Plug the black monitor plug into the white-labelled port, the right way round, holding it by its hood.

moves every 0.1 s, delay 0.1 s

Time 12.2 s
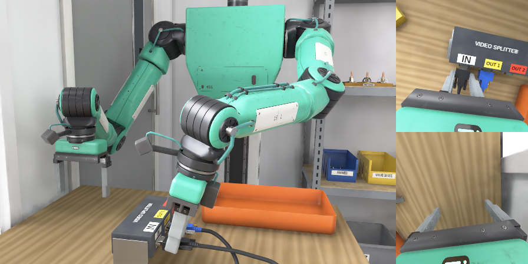C510 R431573449500600499403500524110e425554536 L488573388475597505519500598033e568511452

R500499501 L488499504
L487499504
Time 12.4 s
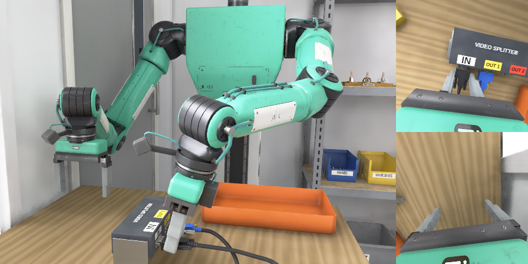C510 R431573449500600499403500524110e425554536 L488573388475597505519499598033e566510452

R499500501 L488499504
hold
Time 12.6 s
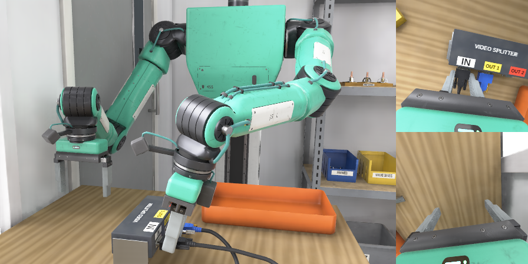C510 R431573449500600499403500524110e425554536 L487573388476597505518499598033e565510452

L488499504
hold
L489499503
L492499503
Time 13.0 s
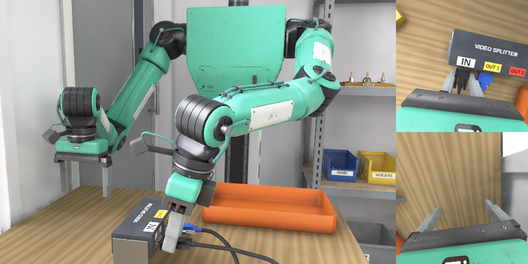C510 R431573449500600499403500524110e425554536 L487573388476597505518499598033e565510452

L495499502e501498499
L500498501499500502500
